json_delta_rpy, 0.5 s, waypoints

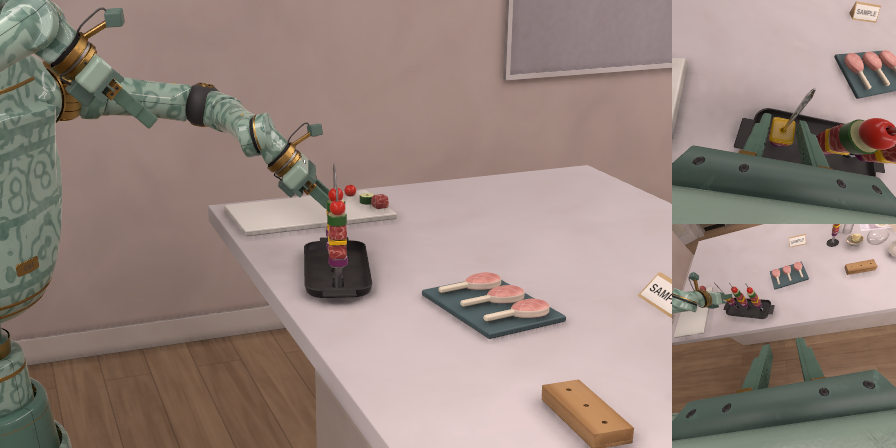R 525 -125 391, 48 52 -70, 74 -68 1, 34. L 603 383 111, 64 32 -70, 44 -90 0, 37. Base. Camera 1447 -1416 734, -40 86 -32, 91 42 -1

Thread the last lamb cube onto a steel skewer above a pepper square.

{"right": {"position": {"x": -0.2, "y": 0.1, "z": 0.1}}, "left": {"position": {"x": -10.9, "y": -4.7, "z": 5.2}, "grip": 0.36}}
